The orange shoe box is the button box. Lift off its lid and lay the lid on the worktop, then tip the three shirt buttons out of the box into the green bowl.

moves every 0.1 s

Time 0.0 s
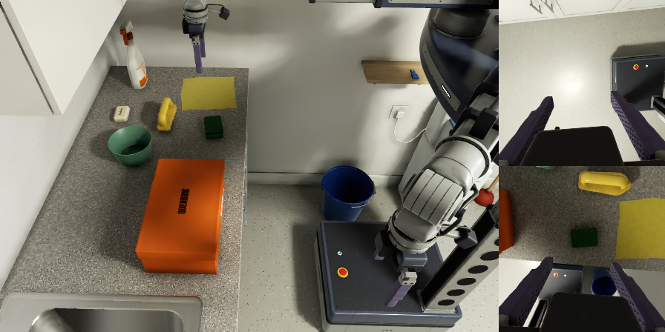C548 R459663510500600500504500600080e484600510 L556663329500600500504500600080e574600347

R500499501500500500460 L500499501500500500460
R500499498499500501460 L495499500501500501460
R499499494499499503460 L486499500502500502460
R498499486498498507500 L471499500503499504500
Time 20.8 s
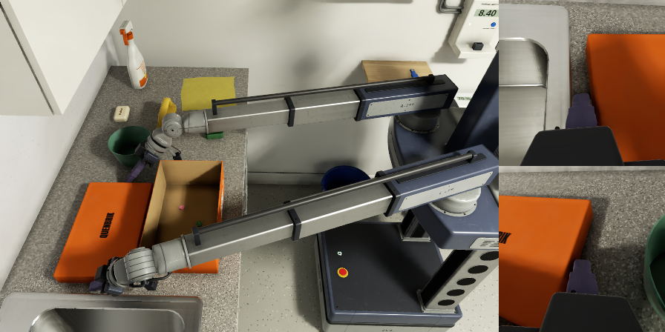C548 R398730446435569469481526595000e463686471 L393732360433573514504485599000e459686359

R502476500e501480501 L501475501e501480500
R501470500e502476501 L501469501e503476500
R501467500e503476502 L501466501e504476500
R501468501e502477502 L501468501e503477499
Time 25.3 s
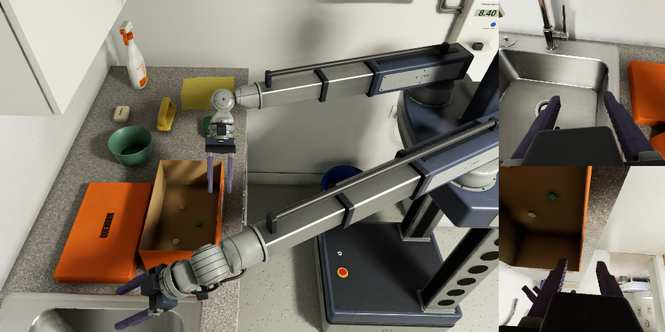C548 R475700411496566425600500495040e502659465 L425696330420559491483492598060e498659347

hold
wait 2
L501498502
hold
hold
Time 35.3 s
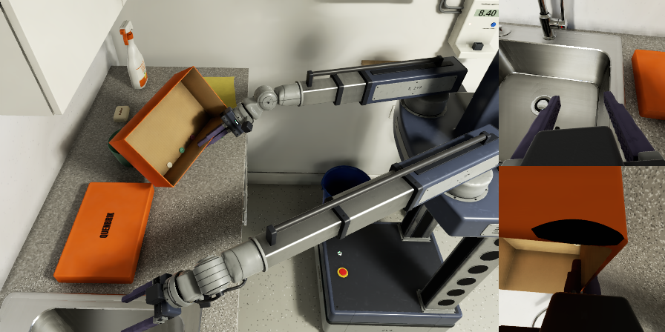C548 R457701460418550473556581481003e533670482 L426707330420559491483492598060e499670347

R474481541514509514500
R471482541515508512500
R469483543516507511500
R466485546517508509500
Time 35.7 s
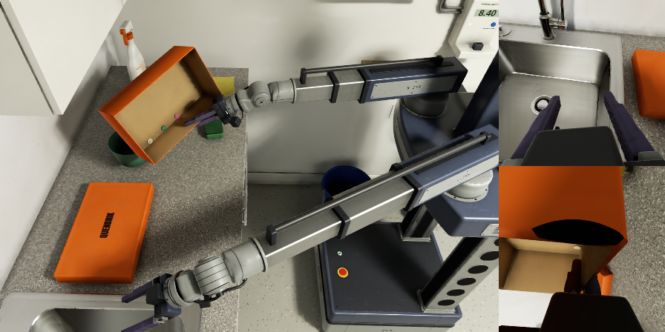C548 R446695477409540493540591494003e528670486 L426707330420559491483492598060e499670347

R465489547518508506500
R465493548518508503500
R466496550518509501500
R471498545515509499500
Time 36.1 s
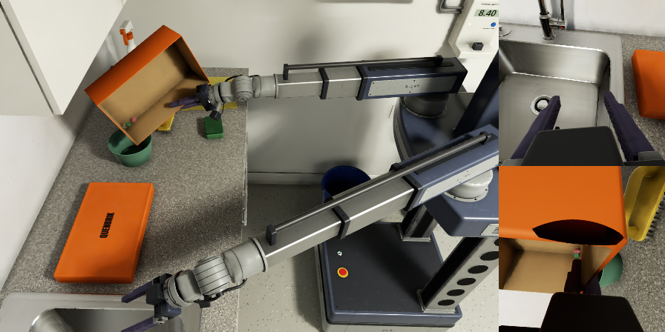C548 R432692497407535512537592513003e515670492 L426707330420559491483492598060e499670347

R477499539512508498500
R484499529509506498500 L501498500
R491499521506504499500
R496499511503502499500
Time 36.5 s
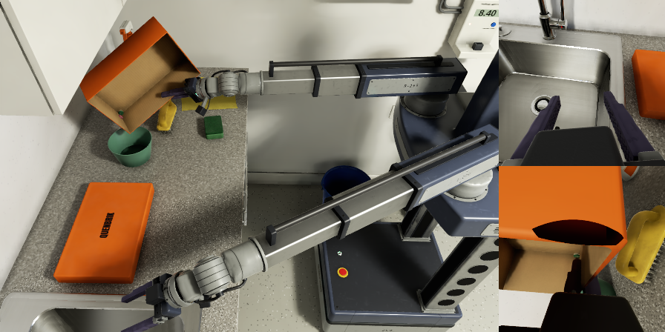C548 R424693510410536525542588522003e505670496 L426707330420559491483492598060e499670347

R499499505501501500500
hold
hold
hold
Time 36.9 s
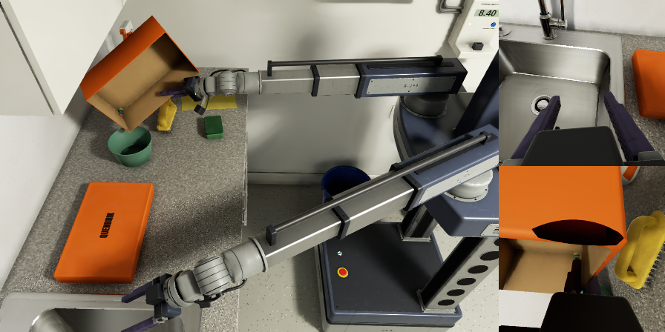C548 R424693511411536527542588523003e505670496 L426707330420559491483492598060e499670347

R503496497503501501500
R504493493506503501500
R505491487510505501500
R505489485513506501500
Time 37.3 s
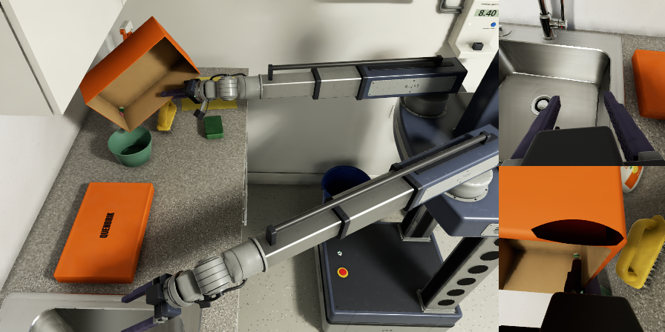C548 R425691508412533534544585529003e505670491 L426707330420559491483492598060e499670347

R505488482514507500500
R505488482514507500500
R504488480514508499500
R504489480513509498500
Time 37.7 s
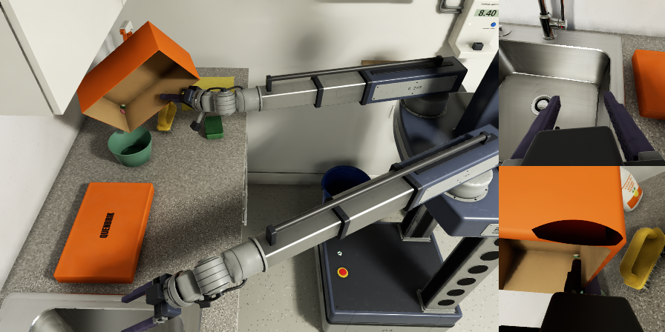C548 R426687500417527550549577541003e503670476 L426707330420559491483492598060e499670347

R502490479512510498500
R501490479512510497500
R500490479512510497500
R499491479511511496500
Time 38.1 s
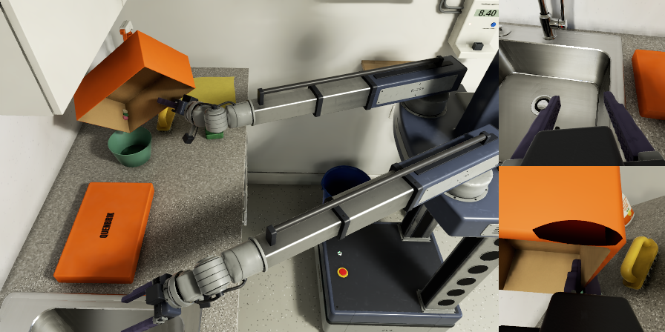C548 R426684491427521565559567545003e497670460 L426707330420559491483492598060e499670347

R497492479510511496500
R496492479509511495500
R495493482508511495500
R495494484507510496500
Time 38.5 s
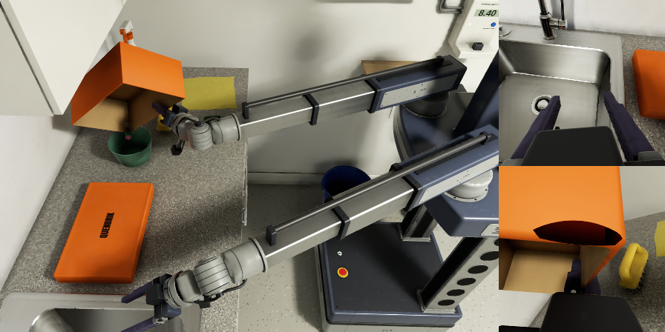C548 R424681483440518578571557542003e487670444 L426707330420559491483492598060e499670347

R497495490505507497500
R499496493503504499500
R500497498501502500500
hold
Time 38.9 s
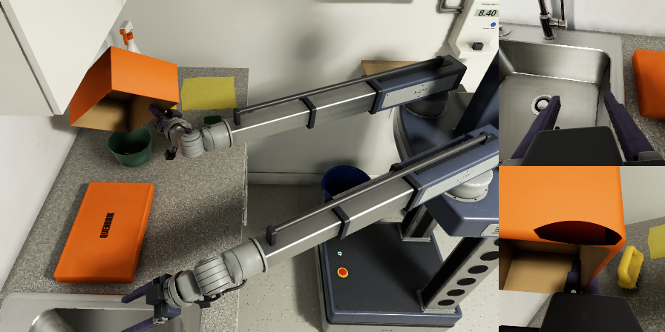C548 R423681480445517582575554540003e481670438 L426707330420559491483492598060e499670347

hold
hold
hold
hold
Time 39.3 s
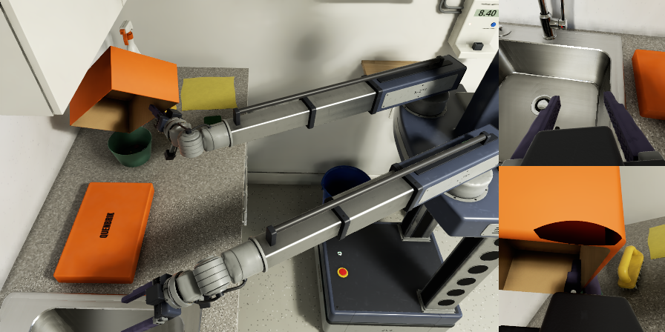C548 R423681480445517582575554540003e481670438 L426707330420559491483492598060e499670347

hold
hold
hold
hold
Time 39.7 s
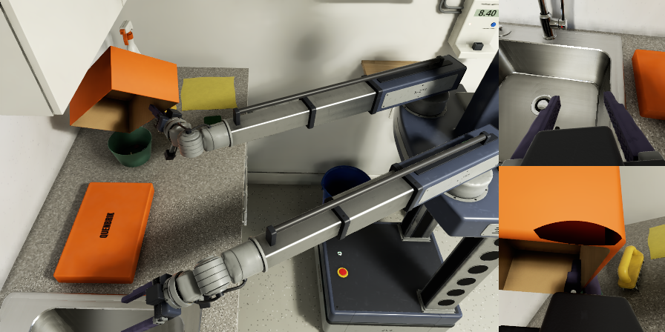C548 R423681480445517582575554540003e481670438 L426707330420559491483492598060e499670347

R505498499499498502500
R510498497498495503500
R520499492495491506500
R528501488491487508500
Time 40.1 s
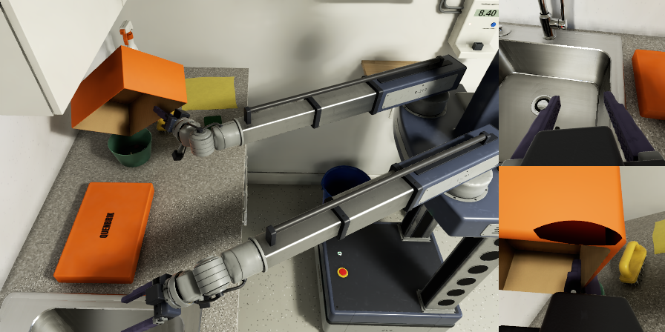C548 R428681477437517575568560543003e488670439 L426707330420559491483492598060e499670347

R536505483488483508500
R541509480485481506500
R544514478482480504500
R544518477481481501500
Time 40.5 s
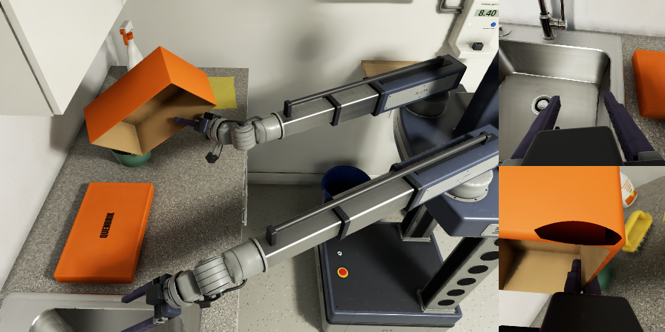C548 R444686468418525551550574544003e515670445 L426707330420559491483492598060e499670347

R543521476480482498500
R543523474479483496500
R541523474478485495500
R540522473478486493500
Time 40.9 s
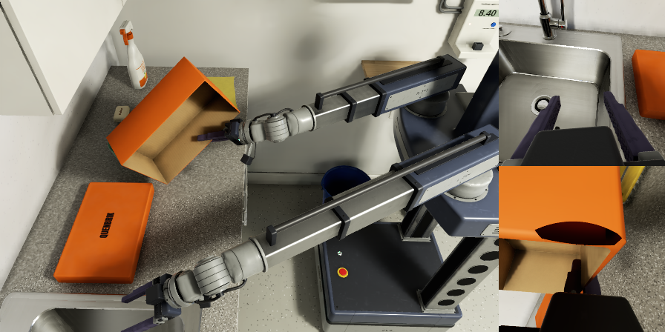C548 R461695457411540521545584531003e537670453 L426707330420559491483492598060e499670347

R537520473478487492500
R533518473478488492500
R529515472477489491500
R526513472477490490500
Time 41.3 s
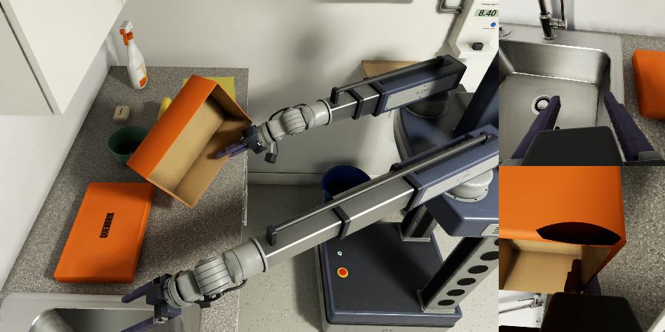C548 R473703445415552491551585512003e549670460 L426707330420559491483492598060e499670347

R521511472477492489500
R516510471477493488500
R510508470477493486500
R506506470478493485500
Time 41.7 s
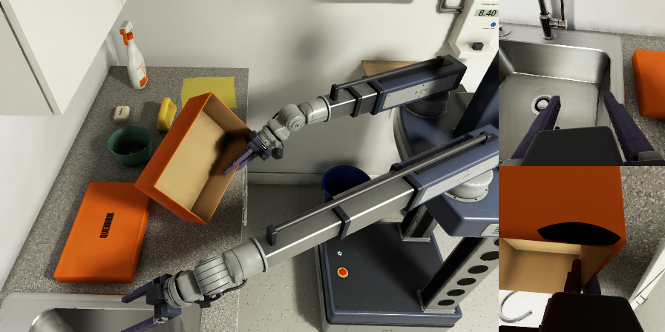C548 R479707432427559465565575491003e549670463 L426707330420559491483492598060e499670347

R503504470479492484500
R500502470481492483500
R497501470482491482500
R496500471484491481500
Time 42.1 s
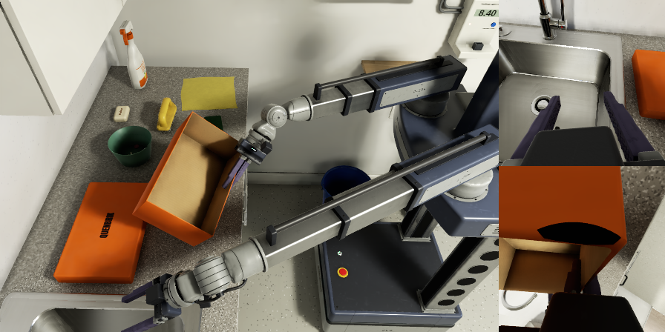C548 R478708420447561441583553482003e537670465 L426707330420559491483492598060e499670347

R495500475486491480500
R495500479489490478500
R496502485492490477500
R497502490495491478500
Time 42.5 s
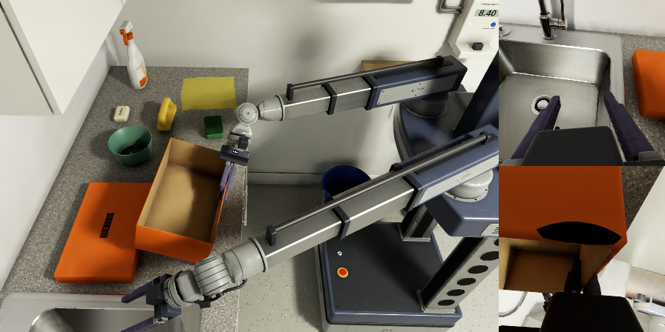C548 R476710411476563426597523488003e518670465 L426707330420559491483492598060e499670347

R498503495498492481500
R499503500500494484500
R500502502501496489500
R501501503501498493500
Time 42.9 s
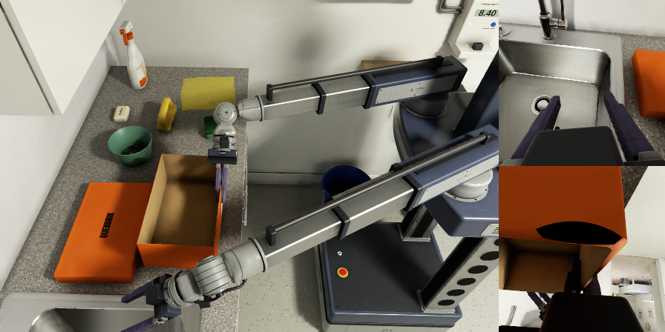C548 R475711411495565425600502495003e503670465 L426707330420559491483492598060e499670347

hold
hold
hold
R500500501 L501500501
R500505501e499507500 L501505501e500507500
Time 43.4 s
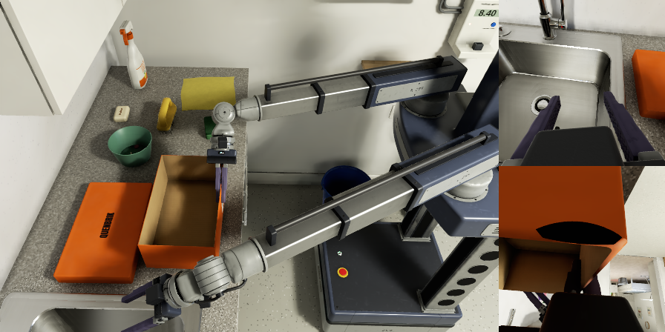C548 R475712411496566425600500495003e502670465 L426707330420559491483492598060e499670347

R500510501e499511500 L500509501e500511500
R501510500e499512500 L500509501e500512500
hold
hold
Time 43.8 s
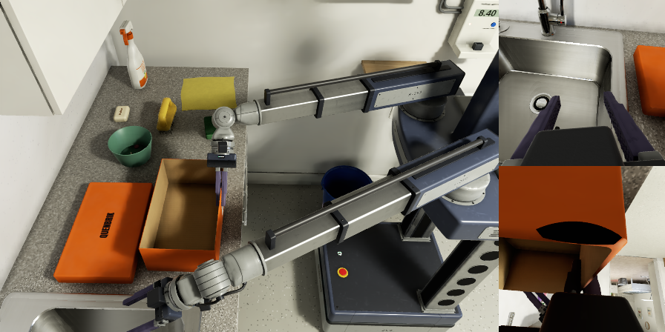C548 R475715411496566425600500495003e502674465 L426711330419559491483492598060e498674347

hold
hold
R501499501500500500530
hold
hold
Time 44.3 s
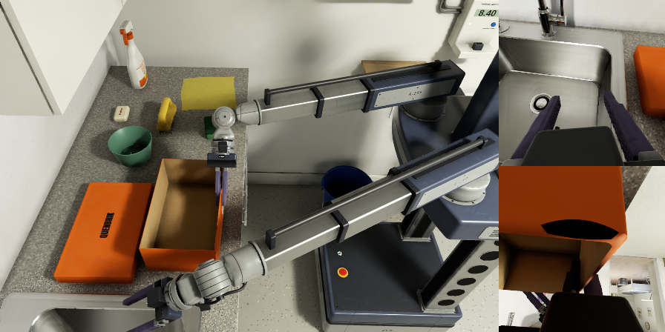C548 R475715411497566425600500495010e502674465 L426711330419559491483492598060e499674347

hold
hold
hold
hold
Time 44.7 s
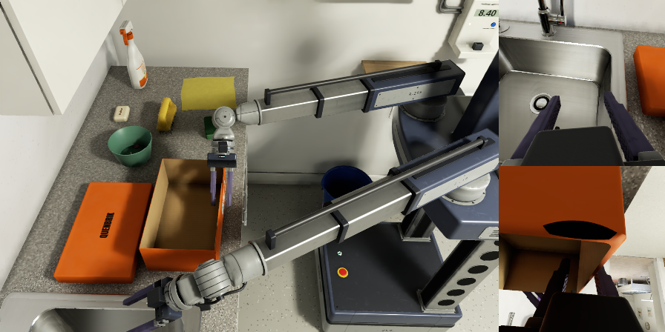C548 R475715411496566425600500495033e502674465 L426711330419559491483492598060e499674347

R500496501498500500500
R500492501496500500500
R500484503491500500500
R501475506486500500500
